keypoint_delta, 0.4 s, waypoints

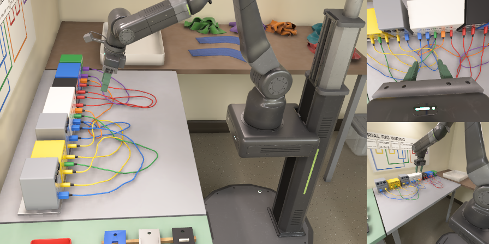R -222 691 1224, -26 96 -3, -12 0 99, 50. Base. Camera 1689, 4 56 83, 100 -6 0

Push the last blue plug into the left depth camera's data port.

R500500506501500502501499502 B500500500
